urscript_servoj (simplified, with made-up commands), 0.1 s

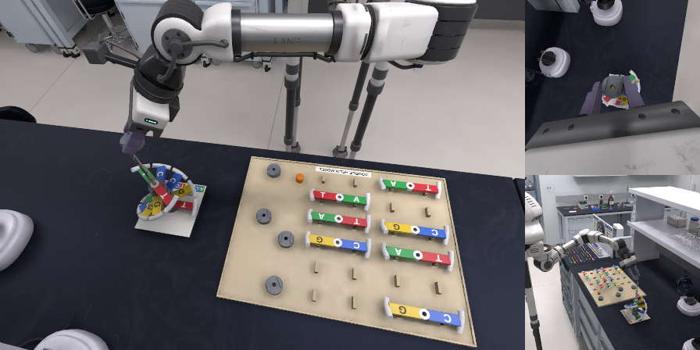R joints -20 108 82 96 79 56 -12, 733 -390 296, 24 -60 -76, -92 -38 1, 38. Torso joints 676. Base. Camera 1009 -78 668, -52 -14 -84, -17 98 -6
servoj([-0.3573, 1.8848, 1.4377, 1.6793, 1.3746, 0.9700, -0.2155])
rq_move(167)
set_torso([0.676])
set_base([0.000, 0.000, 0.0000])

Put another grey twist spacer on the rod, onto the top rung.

servoj([-0.3164, 1.8819, 1.4535, 1.6458, 1.3846, 0.9643, -0.2183])
rq_move(186)
set_base([0.000, 0.000, 0.0001])
